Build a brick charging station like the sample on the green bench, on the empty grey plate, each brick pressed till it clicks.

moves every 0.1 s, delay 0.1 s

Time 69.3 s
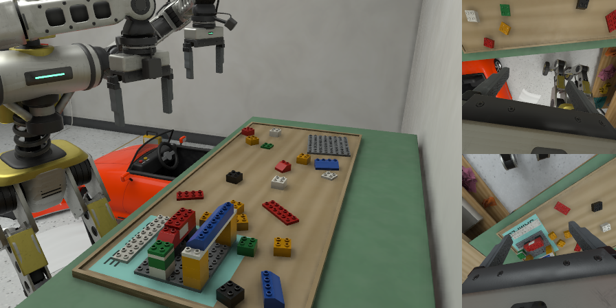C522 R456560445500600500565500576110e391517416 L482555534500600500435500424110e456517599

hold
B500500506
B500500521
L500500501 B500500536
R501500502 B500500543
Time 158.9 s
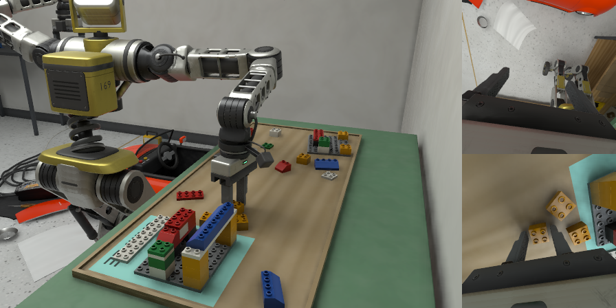C522 R502611441500600500445500416044e522543509 L342555652500600500593500462110e288517607

R500500500500501500460
R500500500500500500469
hold
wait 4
R506487507500499500500
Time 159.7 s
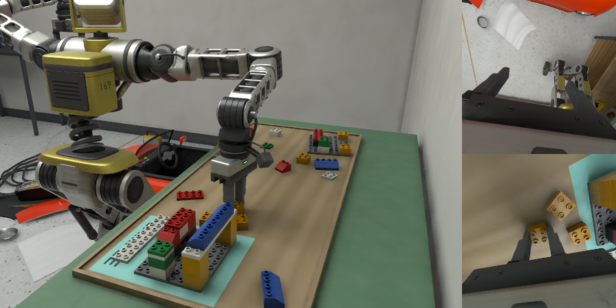C522 R502611441500600500445500417030e522543509 L342555652500600500593500462110e288517607

R514476515500498500500e504475516
R525474526500497500500e504461527
R533481535500496500500e502457535
R538486539500495500500e500461538
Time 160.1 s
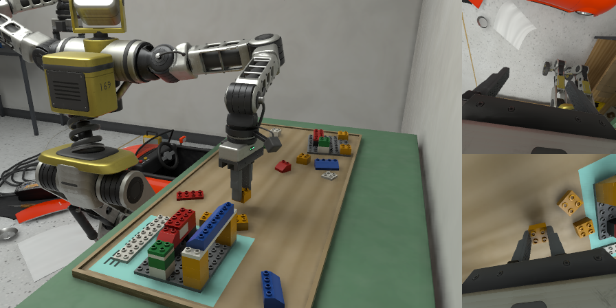C522 R508604447500600500447500415030e524534516 L342555652500600500593500462110e288517607

R538490540500495500500
R539491540501495500500
R539492541501495500500
R539493540500495500500
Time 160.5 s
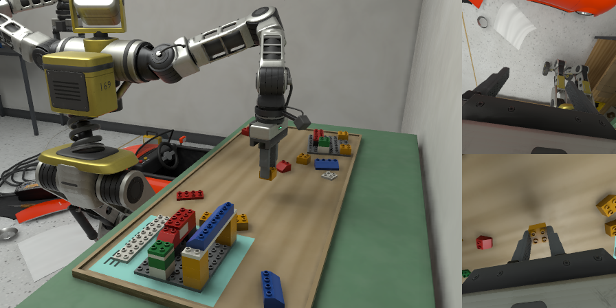C522 R524599464500600500453500412030e523519532 L342555652500600500593500462110e288517607

R539495540500495500500
R540496540501495500500
R539496541501495500500
R539496541500495500500
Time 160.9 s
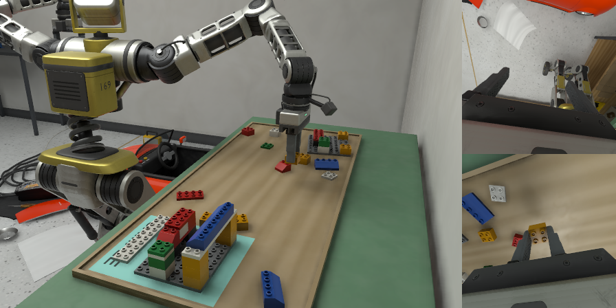C522 R543596483500600500461500408030e521515548 L342555652500600500593500462110e288517607

R539497541500495500500
R539499541501495499500
R539500540501494499500
R539501540500494500500
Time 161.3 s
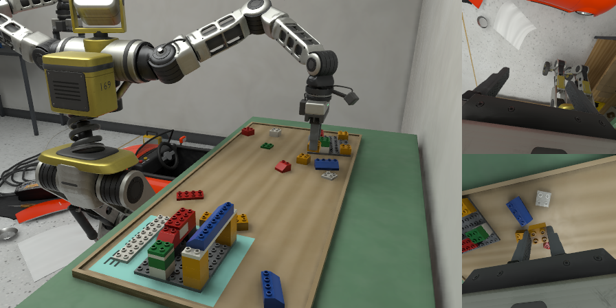C522 R560595500500600500468500405030e520516556 L342555652500600500593500462110e288517607

R540502541500495500500
R540504540500495499500
R538506539501495499500
R533510534501496500500
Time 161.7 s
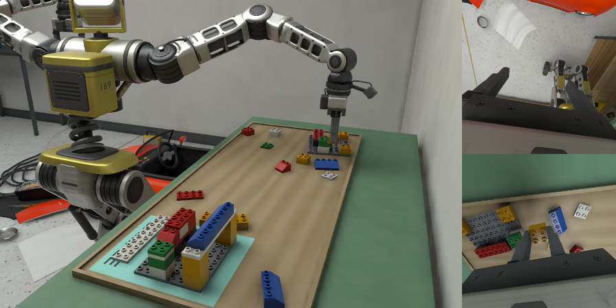C522 R577597517500600500476500403030e522522559 L342555652500600500593500462110e288517607

R526513527500497500500
R516512516
R507508507
R501504501
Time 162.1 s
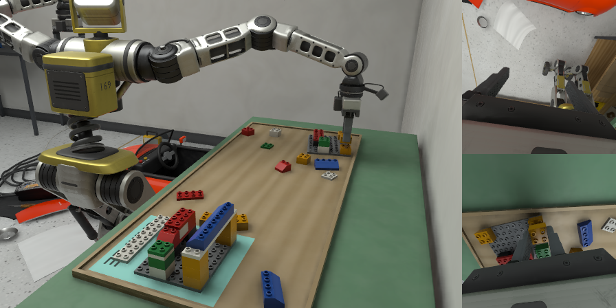C522 R586601527500600500479500402030e524528559 L342555652500600500593500462110e288517607

hold
R500501500
R500500500500499500500
hold
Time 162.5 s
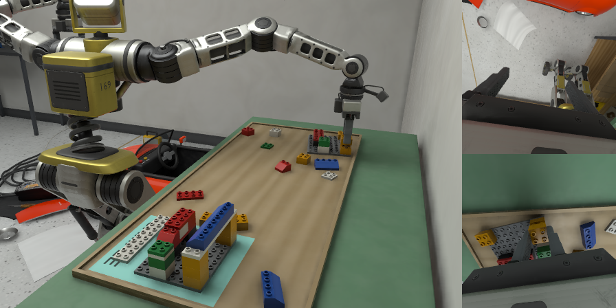C522 R586602527500600500479500402030e524528559 L342555652500600500593500462110e288517607

R500500500
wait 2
R500502500
R500505500
R500506500
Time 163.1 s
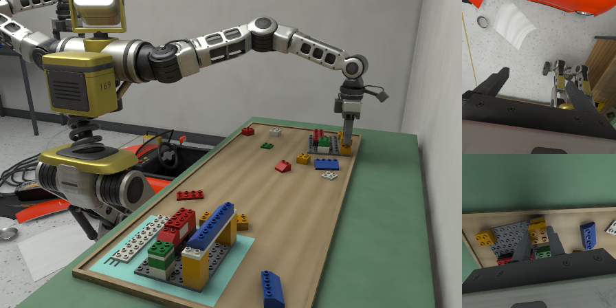C522 R586602527500600500480500402030e524529559 L342555652500600500593500462110e288517607

R500506500
R500511500
R500516500
R500516500
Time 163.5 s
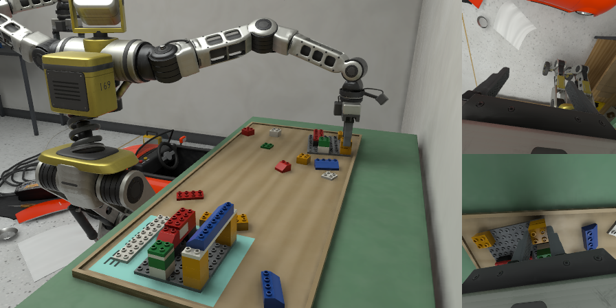C522 R586605527500600500480500402030e525530559 L342555652500600500593500462110e288517607

hold
R500510500
R500504500
R500503500
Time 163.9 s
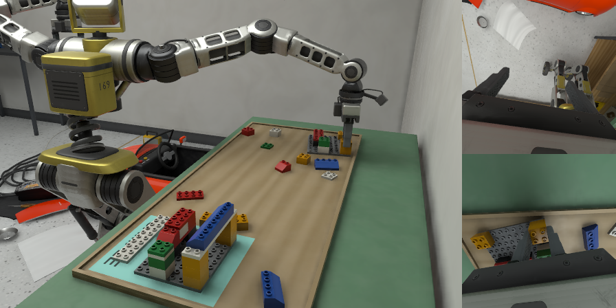C522 R586605527500600499480499402030e525530559 L342555652500600500593500462110e288517607

hold
R500503500501500500500
hold
hold
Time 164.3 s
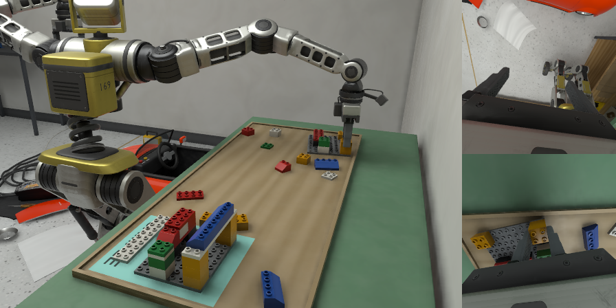C522 R586605527500600500480500402030e525530559 L342555652500600500593500462110e288517607

R500503500501500500514
hold
hold
hold
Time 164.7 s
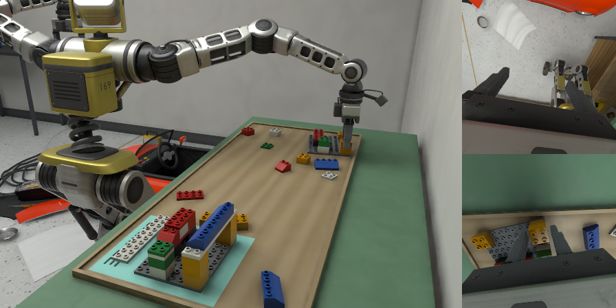C522 R586606527500600500480500402044e525530559 L342555652500600500593500462110e288517607

R499497501
R497485502500501500500
R493473506
R481475518500503500500
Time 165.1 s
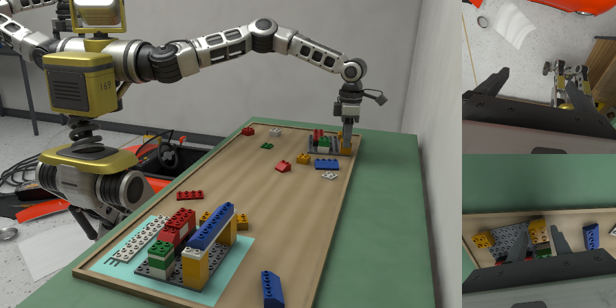C522 R586603527500600500479501402044e524528559 L342555652500600500593500462110e288517607

R468486530500506500500
R462494535499507501500
R460499536500507501500
R460502536500508501500
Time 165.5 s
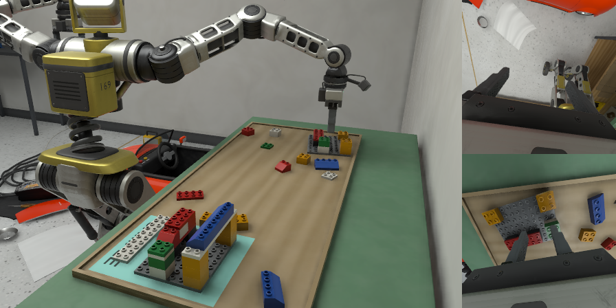C522 R574596538501600500473500404044e515519573 L342555652500600500593500462110e288517607

R460503536500508500500
R461505536500507500500
R461506535500507501500
R461509535500507501500
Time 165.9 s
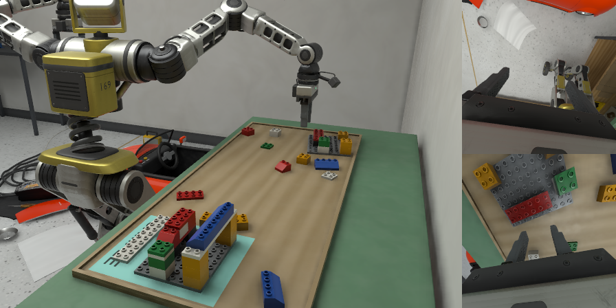C522 R558597554501600500462501407044e501515589 L342555652500600500593500462110e288517607

R462511535500507501500
R467513530500506501500
R474514523500505501500e476502513
R485511513
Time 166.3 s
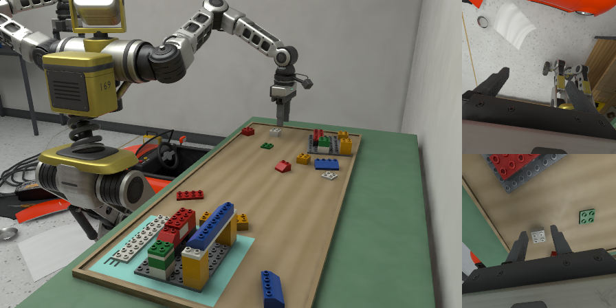C522 R541602569500600500452500412044e483516601 L342555652500600500593500462110e288517607

R494506506
R499503501
hold
hold
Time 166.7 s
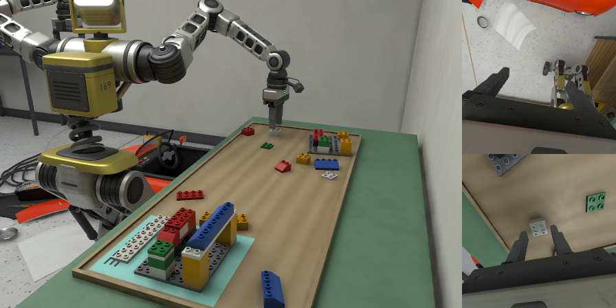C522 R538605571500600500451500413044e482516602 L342555652500600500593500462110e288517606

hold
R501508500
R501516500
R501517500
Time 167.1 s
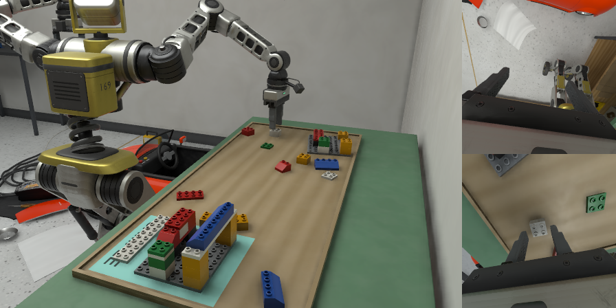C522 R538607571500600500451500413044e484518602 L342555652500600500593500462110e288517607

R500511500
R500505500
R500502500
hold
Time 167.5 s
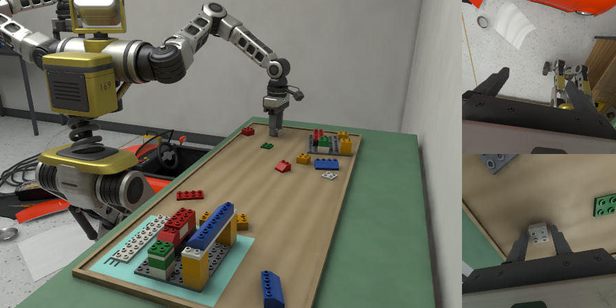C522 R538611571500600500451500413044e485519602 L342555652500600500593500462110e288517607

hold
R500500500500500499460
R500500500500500500460
R500500500500500500460
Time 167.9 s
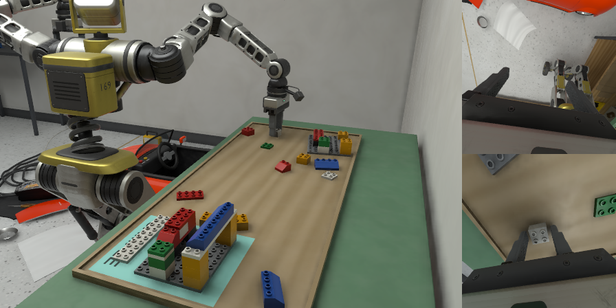C522 R538611571500600500451500413032e485519602 L342555652500600500593500462110e288517607

R500500500500500500490
R500500500500500500490
R500499500500500500490
hold
R500500500
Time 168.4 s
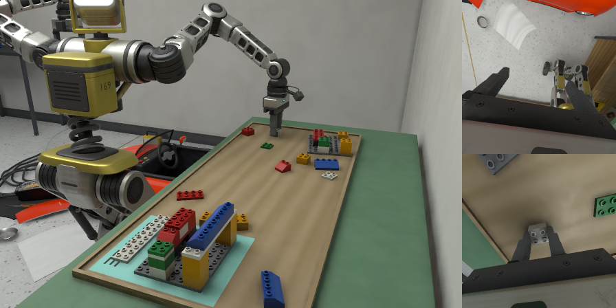C522 R539611571500600500451500413030e485519602 L342555652500600500593500462110e288517607

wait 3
R507486495500498500500
R517473489500495500500
R530472481500492500500
R541479475500489500500
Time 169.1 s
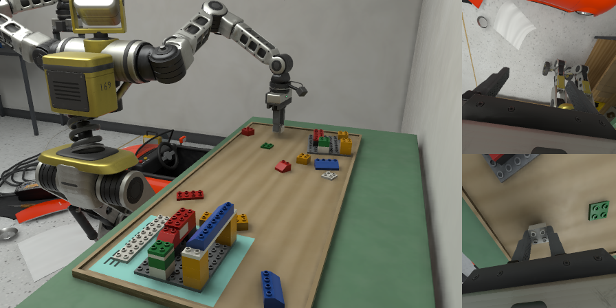C522 R542606569500600500454500411030e486517600 L342555652500600500593500462110e288517607

R548486471500488500500
R548491470500487500500
R543497472500488499500
R535501477501490499500
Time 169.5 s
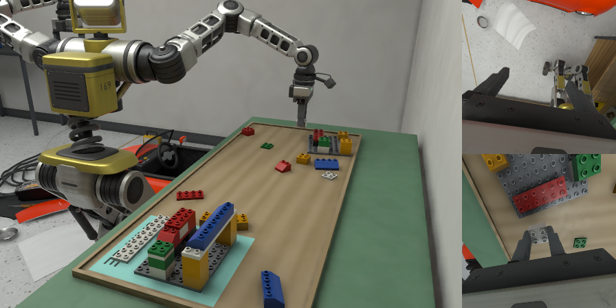C522 R560599558499600500470500405030e502517589 L342555652500600500593500462110e288517607

R522504486
R510504494500498499500
R503503499
hold
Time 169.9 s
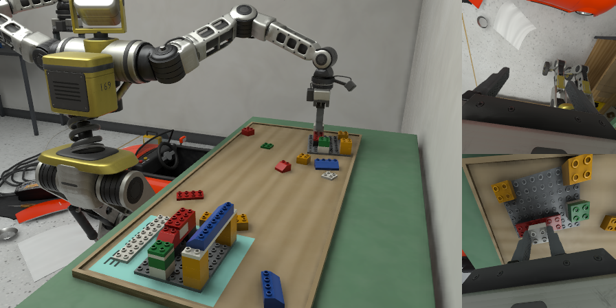C522 R571600551500600501479501402030e510520582 L342555652500600500593500462110e288517607

R500501500
hold
hold
R500504500
R500506500499499501500
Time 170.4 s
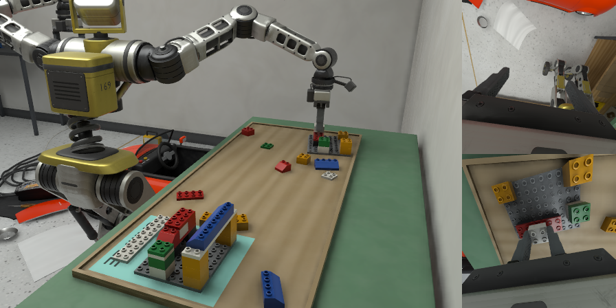C522 R571600551501600501479501402030e510520582 L342555652500600500593500462110e288517607

R501506500
R500506500500500500500
R500511500
R500516500
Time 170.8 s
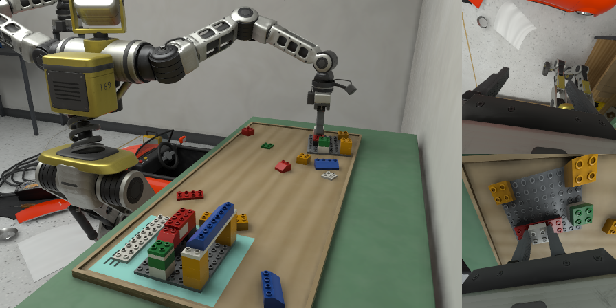C522 R571603551500600500480500402030e511522582 L342555652500600500593500462110e288517607

R500516500
hold
R500509500
R500504500
